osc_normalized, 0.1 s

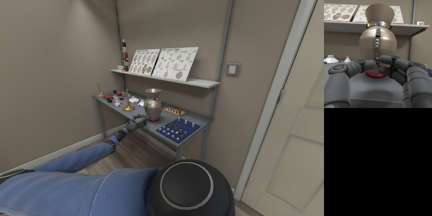R 509 -927 824, -39 -88 27, -92 40 0, 7, tips 0 -16 159, 15 13 160, -15 13 160. Base. Head -72 22. Camera 84 -93 1284, 28 -88 -38, -95 -31 0

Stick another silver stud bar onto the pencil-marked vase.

[-0.011, -0.048, 0.019, 0.002, 0.001, -0.014, 1.00, 0.000, 0.000, 0.000, 0.000, 0.000, 0.000, 0.000, 0.000, 0.000, 0.000, 0.000, 0.000, 0.000, 0.000]
